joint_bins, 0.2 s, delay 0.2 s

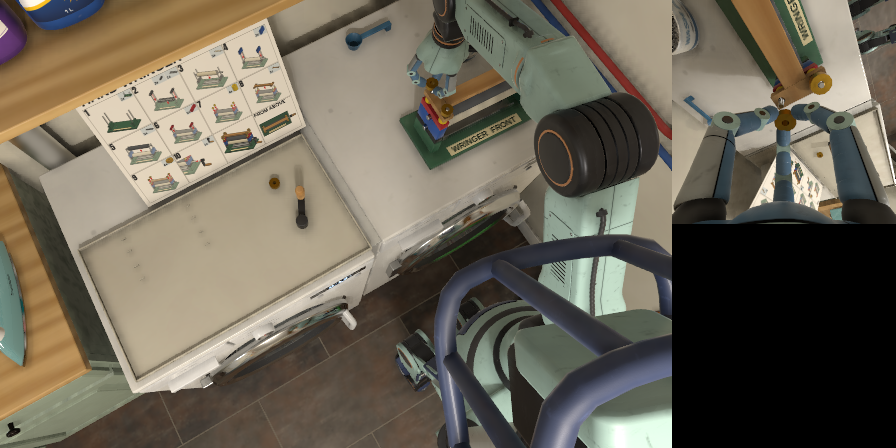R joints 12 23 85 1 64 -129, 517 -110 224, 1 -1 -100, -45 89 -1, 19, tips 0 -16 145, 16 9 146, -16 9 146. Torso joints 287. Base. Camera 125 349 1125, 25 -15 -96, -51 -86 0

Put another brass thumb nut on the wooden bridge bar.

131 131 125 129 130 124 7 128 128 128 128 128 128 128 128 128 128 128 128 128
